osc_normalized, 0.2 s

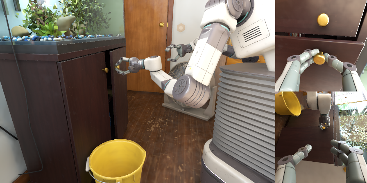R 639 117 702, 10 97 -21, 3 21 98, 50, tips 0 -34 146, 12 33 147, -12 33 147. L 664 495 654, 76 64 -15, 11 10 99, 11, tips 0 13 142, 12 -13 145, -12 -19 146. Camera -270 887 852, 82 -47 -34, -50 -87 -1

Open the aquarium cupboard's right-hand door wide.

[0.000, 0.000, 0.000, 0.000, 0.000, 0.000, 0.21, 0.000, 0.000, 0.000, 0.000, 0.000, 0.000, 0.000, 0.000, 0.000, -0.120, -0.202, -0.001, 0.001, 0.001, 0.133, 1.00, 0.000, 0.000, 0.000, 0.000, 0.000, 0.000, 0.000, 0.021, -0.010]
